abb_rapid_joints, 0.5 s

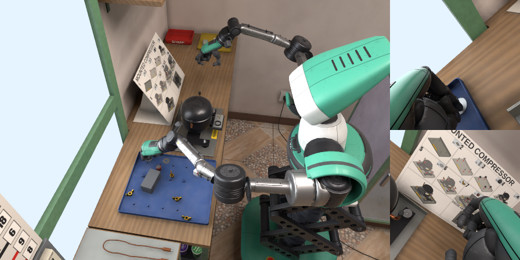R joints 113 90 -81 107 86 -76 17, 494 -433 1038, -1 1 -100, 100 0 -1, 25, tips 16 19 107, 17 74 108, 6 44 74, -10 40 66, -22 39 59. L joints 100 10 -109 64 52 -47 70, 698 -24 818, 15 -2 -99, -98 13 -15, 0, tips 21 -44 80, 17 -49 125, 6 -43 74, -10 -40 66, -22 -39 60. Torso joints 190. Base. Camera 393 747 1848, 9 -68 -73, -99 -14 0
T_ROB_R: MoveAbsJ [113.5,90.3,-80.6,106.7,86.0,-75.8,17.3], vmax, fine, tool0;
T_ROB_R: g_MoveTo 24.9;
T_ROB_R: Set_thumb [16.3,19.1,106.9];
T_ROB_R: Set_index [16.5,74.3,107.9];
T_ROB_R: Set_middle [6.2,43.7,74.4];
T_ROB_R: Set_ring [-9.7,40.4,66.1];
T_ROB_R: Set_little [-21.6,39.1,59.3];
T_ROB_L: MoveAbsJ [100.1,9.7,-108.7,64.4,52.3,-47.2,70.3], vmax, fine, tool0;
T_ROB_L: g_MoveTo 0.0;
T_ROB_L: Set_thumb [21.2,-44.1,80.2];
T_ROB_L: Set_index [16.9,-49.4,125.0];
T_ROB_L: Set_middle [5.9,-43.5,74.1];
T_ROB_L: Set_ring [-9.8,-39.9,66.0];
T_ROB_L: Set_little [-22.5,-38.8,59.9];
Set_torso [190.1];
Set_base [0.0,0.0,0.0];

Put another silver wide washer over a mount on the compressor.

T_ROB_R: MoveAbsJ [113.5,90.3,-80.6,106.8,86.0,-75.8,17.3], vmax, fine, tool0;
T_ROB_R: Set_middle [6.3,43.7,74.5];
T_ROB_R: Set_ring [-9.8,40.4,66.0];
T_ROB_R: Set_little [-21.5,39.1,59.4];
T_ROB_L: MoveAbsJ [105.0,14.1,-107.2,76.7,55.6,-57.0,75.2], vmax, fine, tool0;
T_ROB_L: Set_thumb [22.0,-44.7,80.3];
T_ROB_L: Set_index [16.8,-46.9,124.2];
T_ROB_L: Set_middle [5.9,-43.5,74.0];
T_ROB_L: Set_ring [-9.8,-39.9,65.9];
T_ROB_L: Set_little [-22.2,-38.9,60.4];
Set_base [0.0,0.2,0.0];
